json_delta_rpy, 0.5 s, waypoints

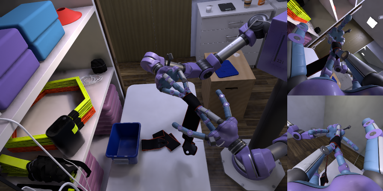R 683 -135 551, 0 99 -14, 85 -8 -53, 0, tips 0 -10 183, 115 0 177, 0 8 183, -124 0 174. L 689 -59 533, 0 -98 18, 15 17 97, 0, tips 0 9 183, 115 0 177, 0 -8 183, -116 0 177. Camera 1078 303 1140, -30 -66 -69, -83 54 -15

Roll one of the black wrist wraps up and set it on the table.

{"right": {"position": {"x": 0.0, "y": 0.1, "z": 0.0}, "thumb": {"thumb_x": 0.0, "thumb_y": 15.6, "thumb_z": -7.9}, "index": {"index_x": 0.4, "index_y": 0.0, "index_z": -0.7}, "middle": {"middle_x": 0.4, "middle_y": -18.4, "middle_z": -9.2}, "ring": {"ring_x": -5.0, "ring_y": 0.0, "ring_z": -3.4}}, "left": {"thumb": {"thumb_x": 0.0, "thumb_y": -15.7, "thumb_z": -7.9}, "index": {"index_x": 0.2, "index_y": 0.0, "index_z": 0.3}, "middle": {"middle_x": 0.0, "middle_y": 18.4, "middle_z": -9.2}, "ring": {"ring_x": -0.3, "ring_y": 0.0, "ring_z": -0.4}}}
